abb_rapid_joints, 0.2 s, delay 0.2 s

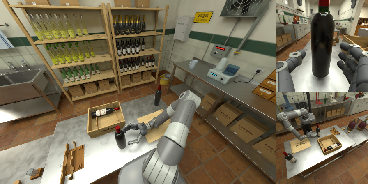R joints 62 71 26 117 11 81 -97, 376 54 119, -1 100 -3, 100 1 -1, 93, tips 0 -58 176, 30 57 178, 0 58 178, -30 58 179. Torso joints 862. Base. Camera 18 121 891, 70 -31 -64, -41 -91 0
MoveAbsJ [62.0,71.3,25.5,117.4,11.4,81.3,-97.0], vmax, fine, tool0;
g_MoveTo 92.9;
Set_thumb [0.0,-58.2,176.3];
Set_index [30.3,56.9,178.2];
Set_middle [0.0,58.0,178.3];
Set_ring [-30.3,58.3,178.5];
Set_torso [862.3];
Set_base [0.0,0.0,0.0];

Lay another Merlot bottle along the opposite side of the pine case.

MoveAbsJ [58.9,72.1,26.6,120.8,17.8,75.0,-98.2], vmax, fine, tool0;
g_MoveTo 86.8;
Set_thumb [0.0,-56.5,176.1];
Set_index [30.3,53.9,178.2];
Set_middle [0.0,53.9,178.3];
Set_ring [-30.3,53.6,178.5];
